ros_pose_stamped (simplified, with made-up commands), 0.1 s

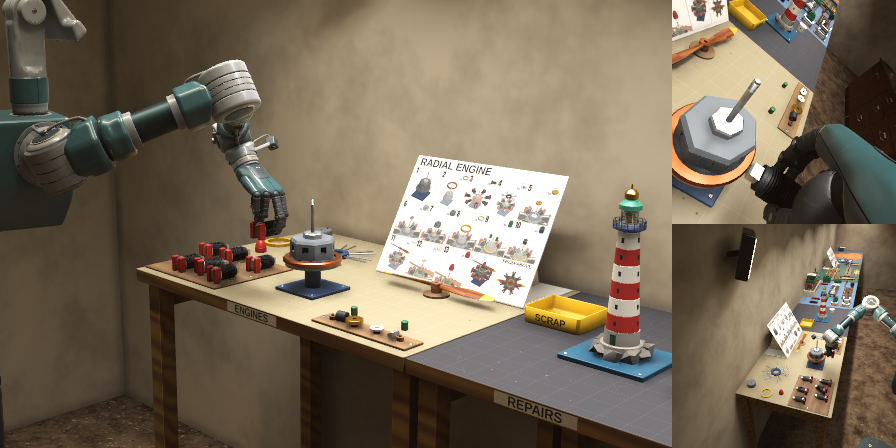R 523 -102 950, -1 -1 -100, 25 -97 1, 28, tips 15 24 124, 23 68 125, 6 67 125, -10 43 56, -22 42 51. Base. Camera -400 -2009 1433, 48 85 -22, 87 -50 0
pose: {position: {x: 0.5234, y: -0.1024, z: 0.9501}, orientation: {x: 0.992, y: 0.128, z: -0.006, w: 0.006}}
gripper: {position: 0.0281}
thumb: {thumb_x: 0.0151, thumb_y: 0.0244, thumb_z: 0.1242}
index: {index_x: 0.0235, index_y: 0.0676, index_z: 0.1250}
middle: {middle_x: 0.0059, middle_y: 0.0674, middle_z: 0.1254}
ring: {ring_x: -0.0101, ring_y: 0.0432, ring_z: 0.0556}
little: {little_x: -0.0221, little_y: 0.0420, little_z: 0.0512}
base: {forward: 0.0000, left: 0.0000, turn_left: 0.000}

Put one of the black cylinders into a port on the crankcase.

pose: {position: {x: 0.5304, y: -0.1295, z: 0.9556}, orientation: {x: 0.964, y: 0.266, z: -0.009, w: 0.003}}
gripper: {position: 0.0131}
thumb: {thumb_x: 0.0165, thumb_y: 0.0441, thumb_z: 0.1191}
index: {index_x: 0.0226, index_y: 0.0589, index_z: 0.1224}
middle: {middle_x: 0.0063, middle_y: 0.0582, middle_z: 0.1216}
ring: {ring_x: -0.0102, ring_y: 0.0435, ring_z: 0.0554}
little: {little_x: -0.0217, little_y: 0.0420, little_z: 0.0513}
base: {forward: -0.0001, left: 0.0000, turn_left: 0.000}
